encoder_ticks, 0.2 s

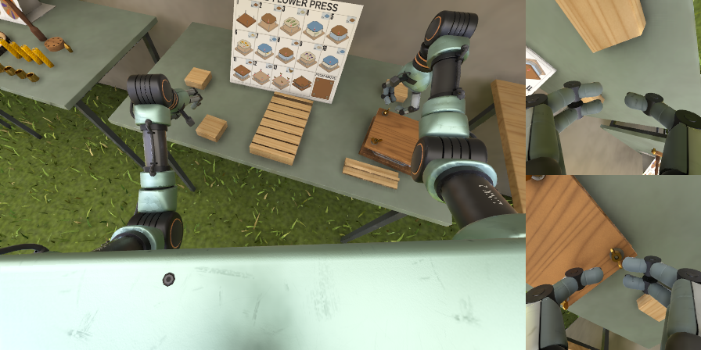R joints 49 24 58 16 -110 -34, 612 -444 95, 0 0 -100, 93 36 0, 21, tips 0 -20 130, 12 18 131, -12 18 131. L joints 21 -1 101 -1 -87 -55, 634 231 86, 58 -1 -82, -47 82 -34, 24, tips 0 22 129, 12 -20 131, -12 -20 130. Torso joints 672. Base. Camera 117 -3 613, 45 -1 -90, -3 -100 0
2610,2318,2713,2232,801,1660,21,0,-20,130,12,18,131,-12,18,131,2291,2038,3202,2042,1054,1423,24,0,22,129,12,-20,131,-12,-20,130,672,0,0,2048

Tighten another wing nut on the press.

2609,2307,2698,2223,817,1496,21,0,-20,130,12,18,131,-12,19,131,2290,2038,3202,2042,1054,1423,25,0,21,129,12,-20,131,-12,-20,131,672,0,0,2048
